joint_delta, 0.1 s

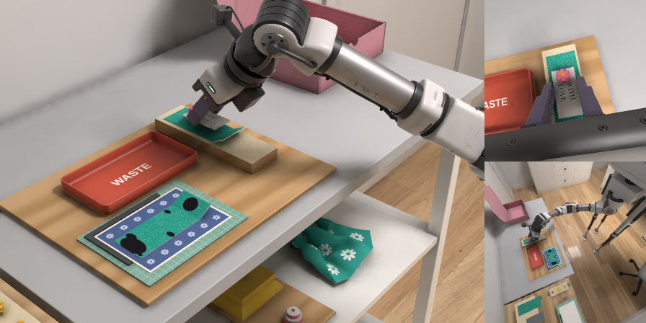R joints 52 69 -58 91 -135 88 32, 908 -164 57, 61 -12 -78, -19 -98 0, 33. Torso joints 494. Camera 354 683 617, 42 -73 -54, -86 -50 0

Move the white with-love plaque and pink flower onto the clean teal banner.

R496495495490494487497497
